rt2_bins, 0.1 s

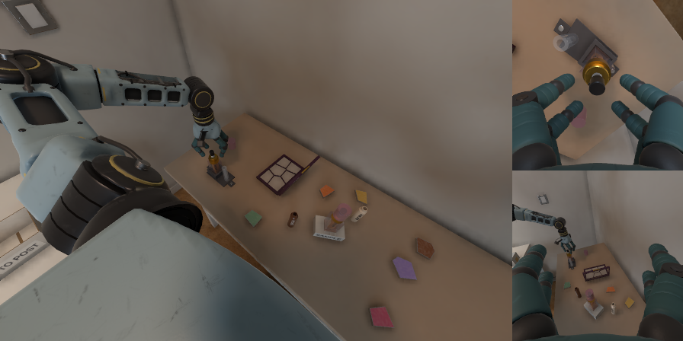R 447 -173 473, 25 95 -17, 96 -27 -11, 112, tips 19 -66 131, 19 66 131, -19 66 131, -19 -66 131. L 348 470 114, 0 0 -100, -63 77 0, 50, tips 19 32 130, 19 -34 131, -19 -26 130, -19 26 130. Base. Camera 107 50 621, 44 39 -81, 66 -75 0

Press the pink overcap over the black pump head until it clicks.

0 128 128 128 128 128 128 0 128 128 128 128 128 128 128 128 128 128 128 128 128 128 128 128 128 128 138 128 128 128 128 129 128 128 128 128 128 128 128 128 128 128
